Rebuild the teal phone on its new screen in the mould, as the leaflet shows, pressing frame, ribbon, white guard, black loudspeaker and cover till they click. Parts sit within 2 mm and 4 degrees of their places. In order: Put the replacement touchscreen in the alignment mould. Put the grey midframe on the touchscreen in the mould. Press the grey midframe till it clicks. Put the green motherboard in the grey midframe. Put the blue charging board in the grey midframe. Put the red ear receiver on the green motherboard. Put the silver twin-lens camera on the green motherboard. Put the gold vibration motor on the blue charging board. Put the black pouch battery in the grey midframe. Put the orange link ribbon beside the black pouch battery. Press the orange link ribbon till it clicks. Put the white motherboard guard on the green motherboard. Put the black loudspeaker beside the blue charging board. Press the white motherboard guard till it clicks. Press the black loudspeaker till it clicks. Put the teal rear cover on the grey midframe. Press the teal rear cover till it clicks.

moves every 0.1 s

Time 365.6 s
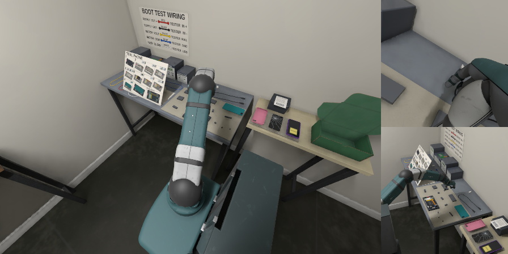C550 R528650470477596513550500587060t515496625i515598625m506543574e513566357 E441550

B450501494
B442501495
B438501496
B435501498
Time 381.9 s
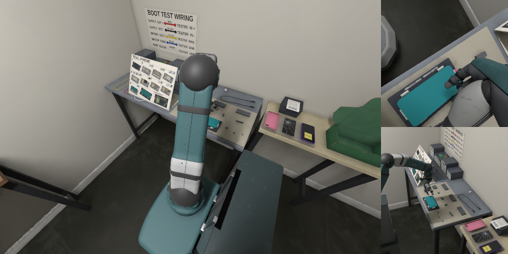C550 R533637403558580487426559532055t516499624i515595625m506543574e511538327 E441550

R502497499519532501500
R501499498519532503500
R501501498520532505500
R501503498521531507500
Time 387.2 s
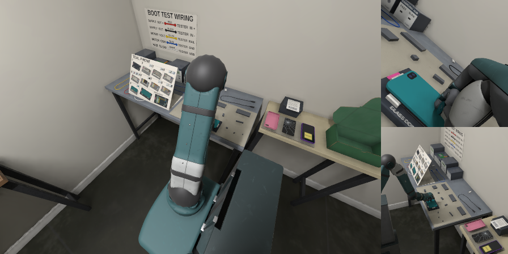C550 R533659405504594535534466588000t521544580i517548625m506544574e515539327 E441550

hold
hold
R500501500
R500495499500500500500
R500485499i500499500
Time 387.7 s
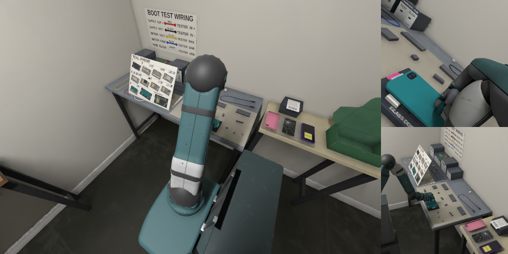C550 R533658405504594534534466588000t521544580i517548625m506544574e515539326 E441550

R499472497501499498500
R498460493503498496500
R497454489504497495500i500501500
R496453487505497494500
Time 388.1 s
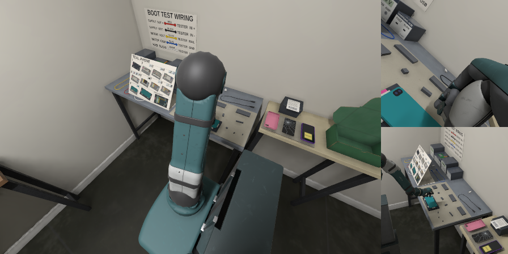C550 R532643403507592538530461587000t521544580i517547624m506544574e510531311 E441550

R496460488504497494500
R497471491503498495500i500499500
R498483495i500498500
R499494498i500499500
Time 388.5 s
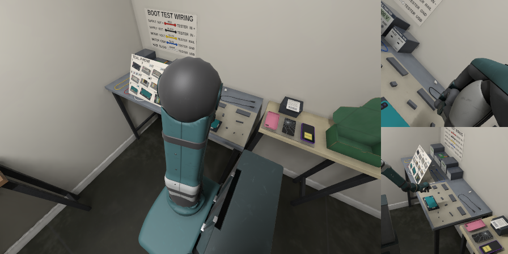C550 R531630399512589543525455586000t521544580i517547624m506544574e506528296 E441550

Ri500501500
hold
hold
Rt500500502i499505501
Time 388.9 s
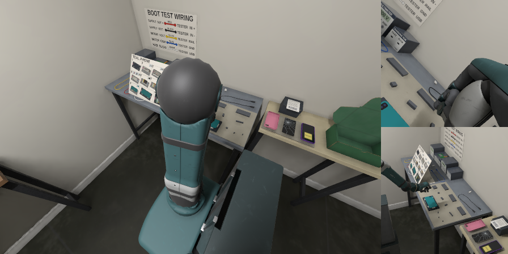C550 R531629399512589543525455586000t521544580i518546624m506544574e506528296 E441550

Rt499499517i498519505m500500512
Rt497482538i500540505m499509532
Rt495454541i501550501m498538547
Rt495449526i503537498m498560537
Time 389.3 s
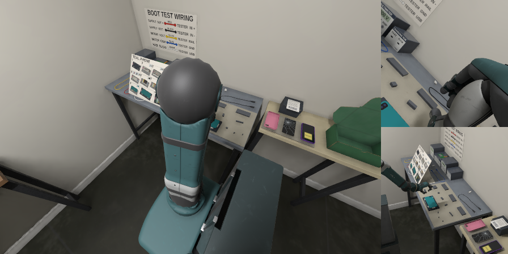C550 R531629399512589543525455586045t517516623i517589628m504564617e506528296 E441550

Rt497462507i503523496m499552518
Rt499482498i503512497
Rt500493498m500510499
hold
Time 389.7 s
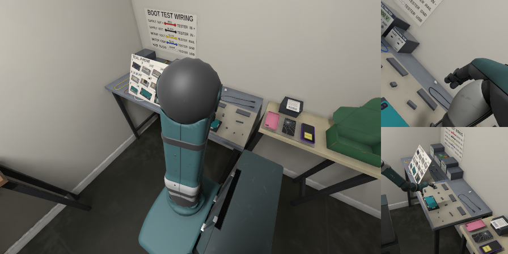C550 R531629399512589543525455586096t515489623i521605624m504605626e506528296 E441550

hold
hold
hold
hold
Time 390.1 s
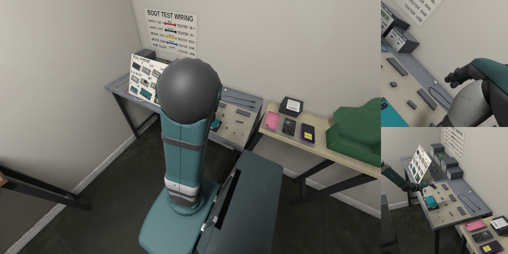C550 R531629399512589543525455586096t516488623i521606624m504606625e506528296 E441550

hold
hold
hold
hold
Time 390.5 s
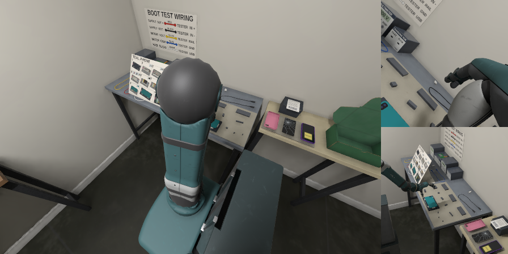C550 R531629399512589543525455586096t516488623i521606624m504606625e506528296 E441550

done
